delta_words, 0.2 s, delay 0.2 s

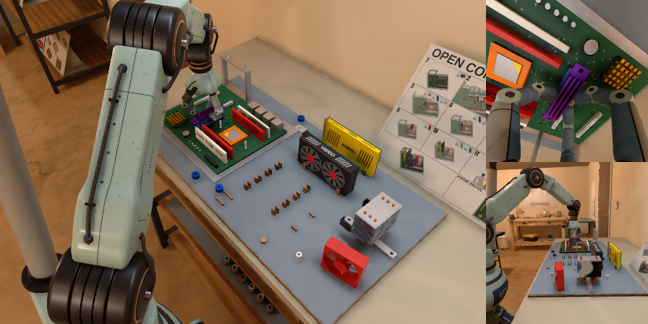R -125 674 856, 0 100 0, -63 0 78, 23, tips 0 -24 132, 15 10 131, -14 10 131. Base. Camera 726, -3 71 70, 100 4 0

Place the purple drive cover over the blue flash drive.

R down 9 tipaway 0 close 15t500506497i499496499m500494499 B500500500
